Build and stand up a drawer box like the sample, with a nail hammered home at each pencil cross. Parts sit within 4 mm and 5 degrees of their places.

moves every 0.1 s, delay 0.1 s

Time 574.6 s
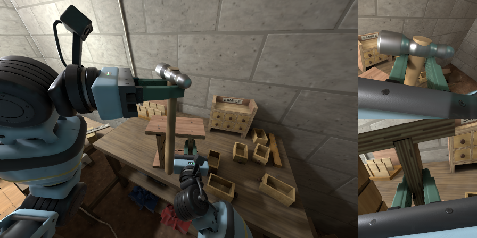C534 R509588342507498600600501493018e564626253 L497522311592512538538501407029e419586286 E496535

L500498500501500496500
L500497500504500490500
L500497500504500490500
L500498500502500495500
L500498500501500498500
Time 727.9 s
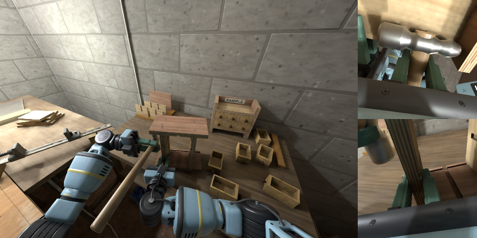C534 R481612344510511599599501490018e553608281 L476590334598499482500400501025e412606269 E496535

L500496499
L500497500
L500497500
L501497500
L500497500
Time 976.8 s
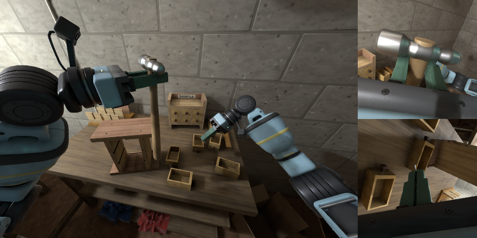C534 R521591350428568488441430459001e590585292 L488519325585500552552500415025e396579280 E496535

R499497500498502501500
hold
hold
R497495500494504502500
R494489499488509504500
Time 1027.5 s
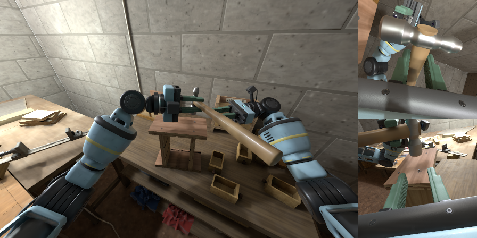C534 R530561353401505489488499599034e594588289 L516549345597513519510402514024e423587287 E496535

L501464496
L502444492501500499500e501466516
L502504494e496503498
L501592500
L499574503
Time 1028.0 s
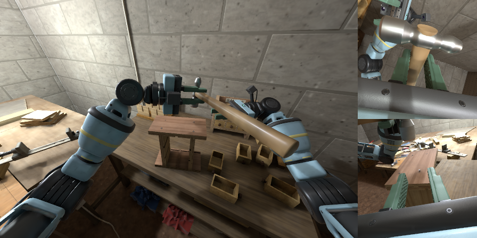C534 R530561353401505489488499599034e594589289 L517555343597513519510401513024e422591285 E496534

L500466499
L501411498
L501474497
L500580501499500501500
L498574503
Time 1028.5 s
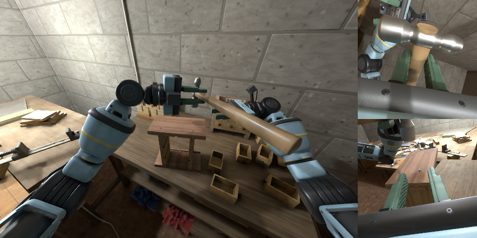C534 R530561353401504489488499599034e594589289 L517555343597513519511401513024e422591285 E496534

L499466500
L501412498
L502475497
L500580501e493546473
L498574503
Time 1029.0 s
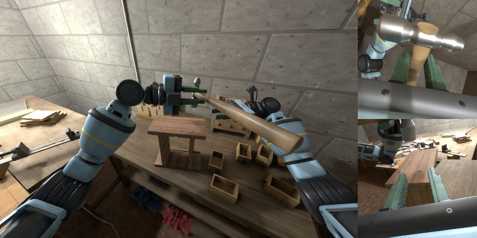C534 R530561353401504489488499599034e594589289 L517554343597513519511401513024e422590285 E496534

L498468500
L501412498
L502475497
L500579501
L498574504
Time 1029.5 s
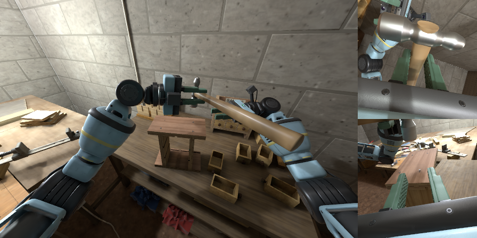C534 R530561354401504489488499599034e594589289 L517555343597513519511401513024e422591285 E496534

L499467500
L501413498
L502474497
L500579501e493545474
L498573503
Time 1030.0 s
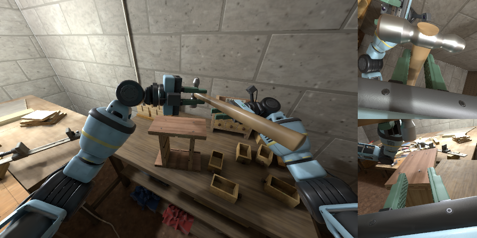C534 R530561353401504489488499599034e594589289 L517555343597513519511401513024e422591285 E496534

L498467500
L501413499
L502475497
L500580501
L498573503
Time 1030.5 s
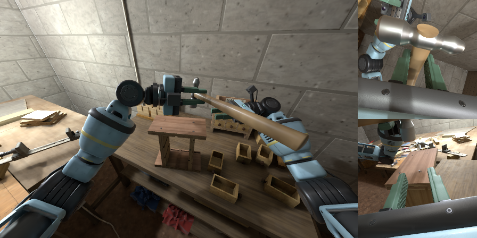C534 R530561353401504489488499599034e594589289 L517555343597513519511401513024e422591285 E496534

L499466499
L501413499
L502475498
L500580501e493546473
L498579502
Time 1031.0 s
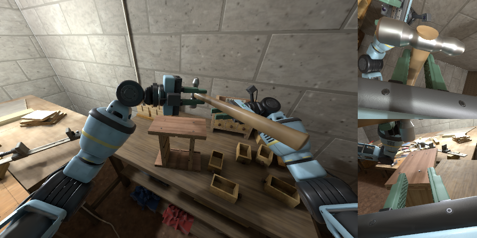C534 R530561353401504489488499599034e594589289 L517555343597513519511401513024e422591285 E496534

L498491499
L501463500
L502472500
L500494499
hold
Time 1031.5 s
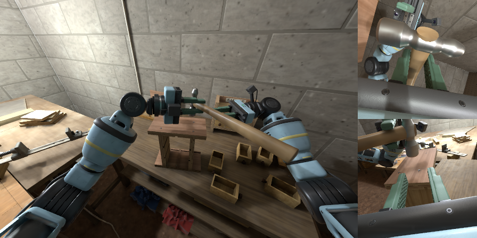C534 R530561353401504489488499599034e594588289 L517550343597513519510401513024e422588286 E496535

hold
hold
L505466501503500503500
L508448502506500505500
L507507501505500504500
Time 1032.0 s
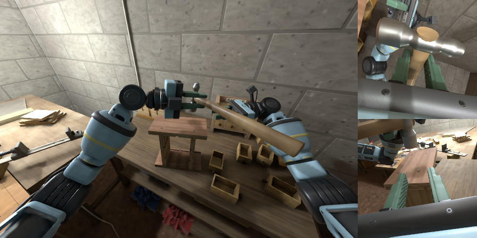C534 R530561353401505489488499599034e594588289 L519537343597516519514401509024e424578291 E496535

L502593503
L499574503
L499466499
L500412498
L501473497
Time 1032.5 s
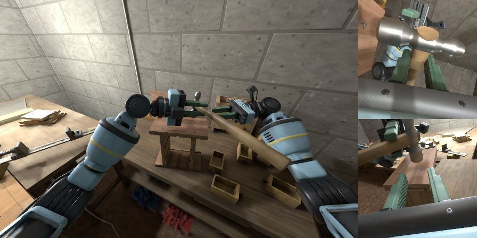C534 R530561353401505489488499599034e594588289 L519541344597516520515401507024e425580290 E496535

L500581501e493545475
L499575503
L499468500
L501413499
L501473498
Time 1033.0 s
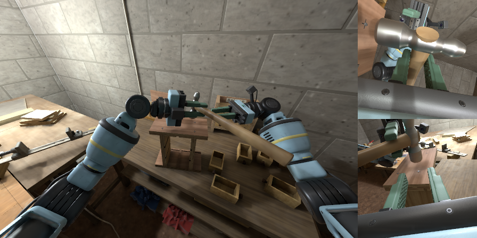C534 R530561353401505489488499599034e594588289 L519541344597516519515401507024e424580290 E496535

L499579501
L498574503
L499466499
L501414499
L502475498
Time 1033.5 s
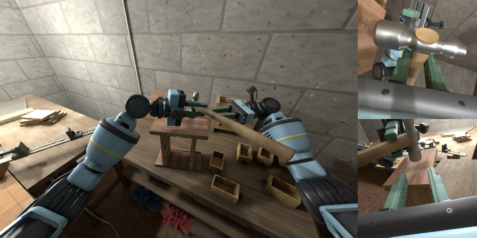C534 R530561353401505489488499599034e594588289 L519542344597516520515401507024e425581290 E496535

L500579501
L498578502
L499492499e497494503
L501464500e498474515
L501470499
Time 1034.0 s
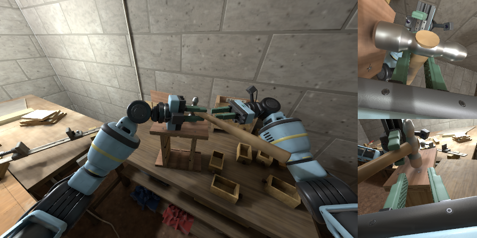C534 R530561353401505489488499599034e594588289 L519552344597516520515401507024e423587287 E496535

hold
hold
L500498500
hold
hold
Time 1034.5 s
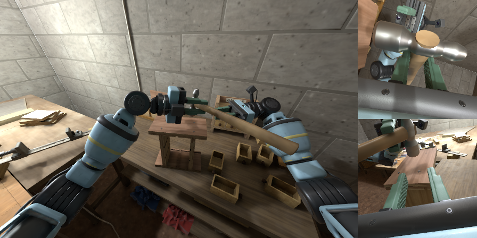C534 R530561353401505489488499599034e594588289 L519551344597517519516402508024e423586287 E496535

hold
hold
L500498492501498498500
L500497485501496496500
L500497480501495495500
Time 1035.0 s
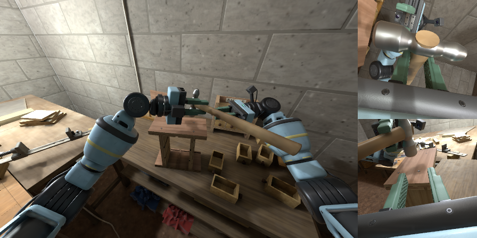C534 R530561353401505489488499599034e594588289 L519550341596514523513401508024e422588286 E496535

L499496479501494494500
L499497480501495495500
L500497484501496496500
L500497491501498497500
hold
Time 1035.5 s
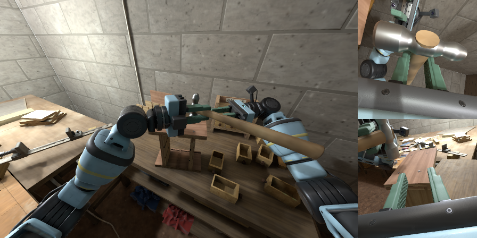C534 R530561353401505489488499599034e594588289 L519549332595506531505400507024e420595281 E496535

L500499500
hold
L500494499
L500467499
L500452499
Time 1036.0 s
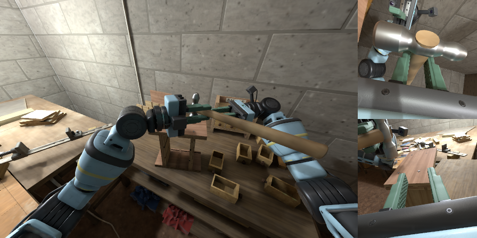C534 R530561353401505489488499599034e594588289 L519544332595506531504400507024e421592283 E496535

L501510500
L500588502e490552462
L499580502
L499479499
L501414500
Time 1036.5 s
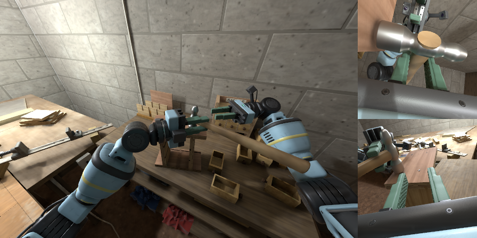C534 R530561353401505489488499599034e594588289 L519555332595506531504400506024e419599278 E496534

L501456499
L500558500e494535473
L499590502
L499502499
L501419499
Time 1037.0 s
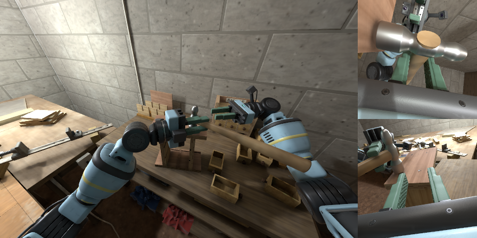C534 R530561353401505489488499599034e594588289 L520557332595506531504400506024e419600277 E496534

L501440499
L500540500e496524482
L498597502e490557457
L499520500e499514490
L501428499499500502500e510458533
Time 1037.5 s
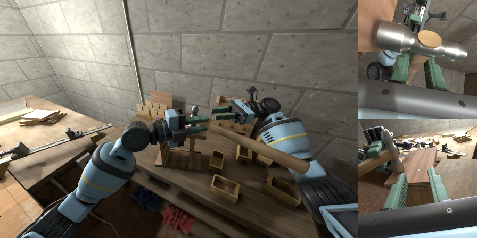C534 R530561353401505489488499599034e594588289 L519558332595506531505400505024e419601277 E496535

L502427500
L501520500
L498594502
L498552500
L500473498
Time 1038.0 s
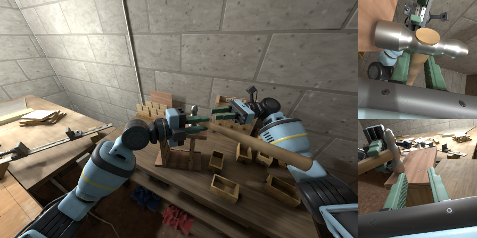C534 R530561353401505489488499599034e594588289 L519560332595505531504400504026e419601276 E496535

L501462500
L500478499
hold
hold
hold
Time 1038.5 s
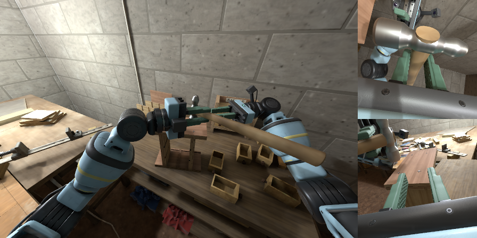C534 R530561353401505489488499599034e594588289 L519551332595507531505400507024e419596280 E496535

R508501497499502497482 L501489500
R516501493497504494500 L500479499502500500500
R526501489496506492500 L499474497506500502500e502487509
R532501486494507489500 L497477495511501504500
R536502485493508487500 L496481493515501505500
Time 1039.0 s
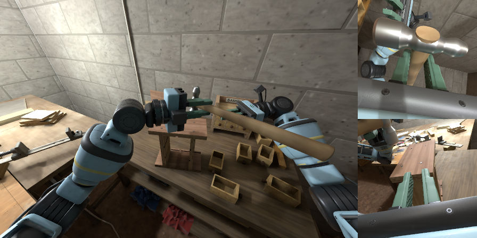C534 R540562349401516496497506600016e604587283 L519541331595507531508400498024e420590284 E496535

R538502484493509487500 L495484493517501505500
R539503483493509487500 L495486493517501505500
R540502483493508486500 L495486493516502506500
R539502483493508486500 L496486493516502506500
R540501483492509486500 L495486493517501506500
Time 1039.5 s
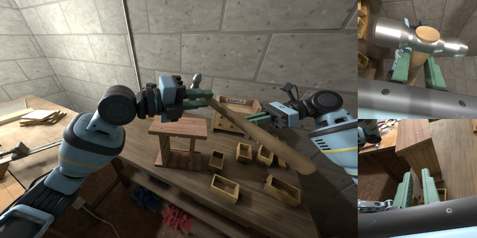C534 R561563341409541509517517597016e623579270 L516534327595509530519407467024e415583287 E496535

R540502483492509486500 L495486493517501506500
R540502483493509486500 L495486493517501506500
R540502483493509486500 L496486493516501506500
R541502482493508486500 L496486493516502505500
R541501482493508487500 L495486493517502505500
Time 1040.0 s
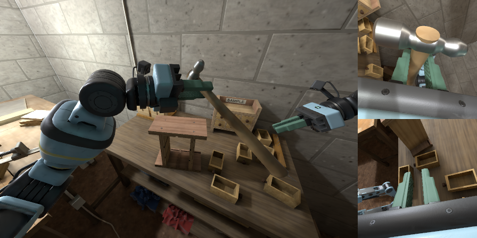C534 R583564332425565516539523589016e635567256 L514527324595510531528425440024e411575289 E496535

R541501482492509486500 L495486493517501506500
R541502482492509486500 L495485492517501506500
R541502482493509486500 L495486493517501506500
R540504483493509486500 L495486494516502506500
R536508485493509486500 L496486493516502506500
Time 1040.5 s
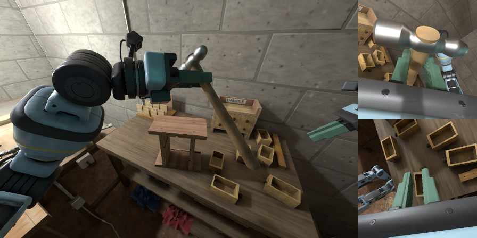C534 R605566322447583517559522578016e641553244 L511519320594512532533451419024e407567290 E496535

R529520490492509486500 L495486493517501505500
R522532495493508486500 L495486493517501505500e497489501
R515543501493508486500 L495486494517501506500e496488501
R511549504493509486500 L496486494516502506500e497486501
R507552506493509486500 L496488494514502505500
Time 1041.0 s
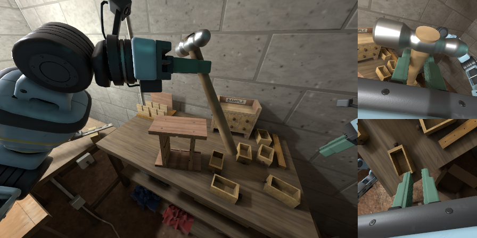C534 R616584321473596511576514564016e642551241 L509512316593513533535483408024e404560291 E496535

R507551506493509486500 L496489495512501504500
R507550505493509486500 L497491496510500503500
R507546504494508487500 L498493497508500502500
R505540503495506490500 L499496498
R503533502497504494500 L500498499502501501500
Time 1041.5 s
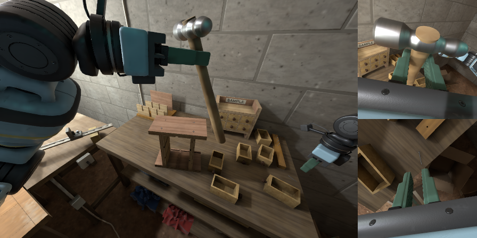C534 R620610323497600502586502551016e639564248 L507509315593513534535500406024e403556291 E496535

R502525501498502497500
R501518500 L500499500500500500500
R500510500
hold
hold
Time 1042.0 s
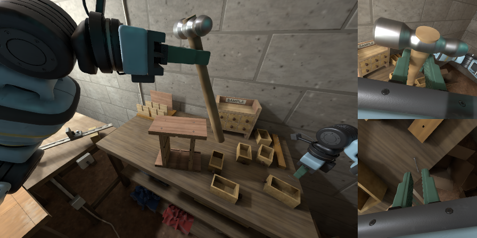C534 R620618324499600500587501549016e638568249 L507509315593514534534500406024e403556291 E496535

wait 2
R500509500 L500500499500500500510
R500518499501499499500 L500500499500500500505
R500519499
R500513499 L500498500501500498500
R500508499 L500497500503500492500
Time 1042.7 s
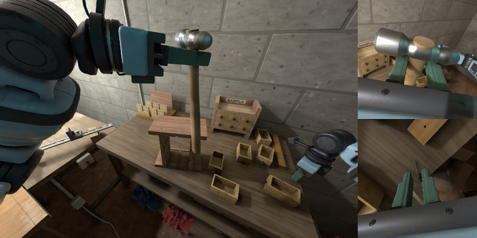C534 R620624324500600501587499550016e637569248 L507509315593514534534500406029e403557291 E496535

R500503500 L500495500505500487500
L500497500504500490500
hold
hold
hold
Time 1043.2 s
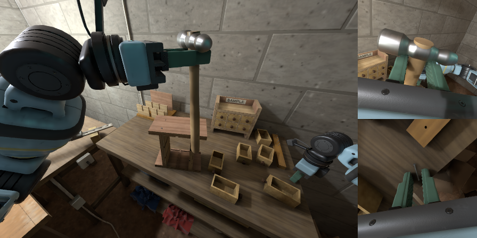C534 R620626324500600501587499550016e637570248 L507508315594499534534500406029e403564290 E496535

L500499500500500500471
hold
hold
hold
hold
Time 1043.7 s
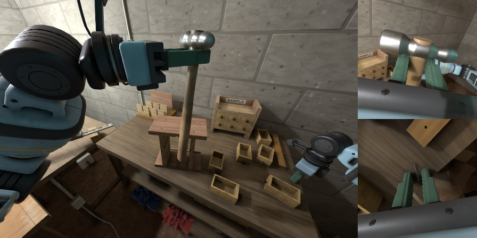C534 R620626324500600501587499550016e637570248 L507508315594500534534500406025e403564290 E496535

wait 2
R500501500
R500502500
R500503500
R500502500
R500502499
R500502499
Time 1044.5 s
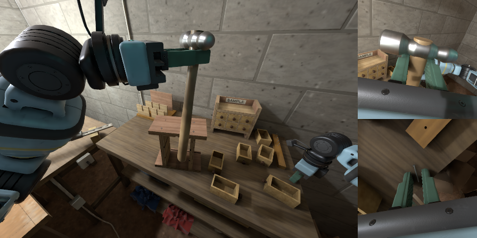C534 R620627324500600501587499550016e637570248 L507508315594500534534500406025e403564290 E496535

R500500500 L500500500
hold
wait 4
R500500500500500500484
hold
hold
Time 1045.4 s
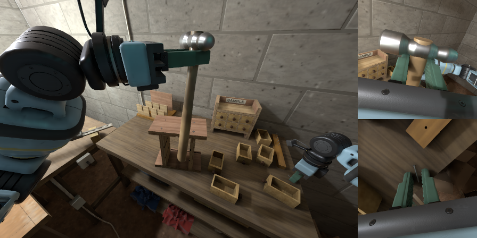C534 R620627324500600501587500550003e637570248 L507508315594500534534500406025e403564290 E496535

hold
hold
hold
R500489499
R499478499500499500500
R496468499500495500500
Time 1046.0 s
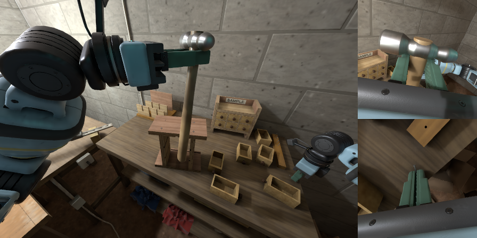C534 R620622324500600501586499550001e638569248 L507508315594500534534500406025e403564289 E496535

R491464498499491500500
R487464497500487500500
R484467496500484500500
R483469495499482500500
R482469496499482500500
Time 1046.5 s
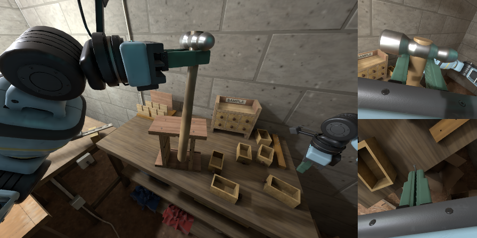C534 R613604322501600500571499570001e638565250 L507508315594500534534500406025e403564290 E496535

R482469496500482501500e498495509
R482469496500482501500e499489509
R483469495500482500500e499486509
R482469495500482500500e499486509
R483470496500482500500e498487511
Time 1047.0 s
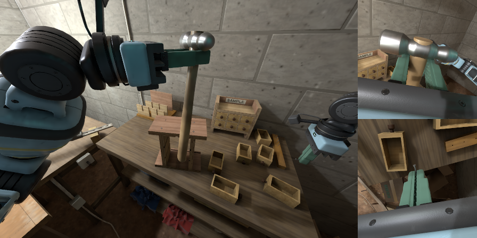C534 R604587319500600501543499590001e637560255 L507508315594500534534500406025e403564290 E496534

R483470496499482500500e497488512
R483471496499484501500e497484511
R484473496500485501500e498479508
R487476496500487500500e499480505
R490481497500486500500e499483504
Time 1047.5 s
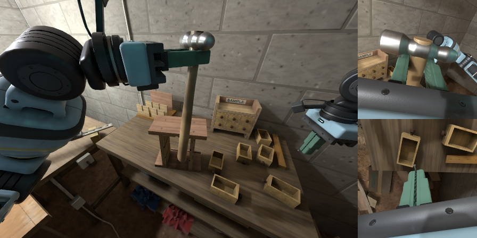C534 R595572317500600500515500599001e636551260 L507508315594500534534500406025e403564290 E496535

R494490499500472500500e498490504
R498497500500457500500e499497502
R500500500500449500500
R501501500500448500500
R501499500500448500500
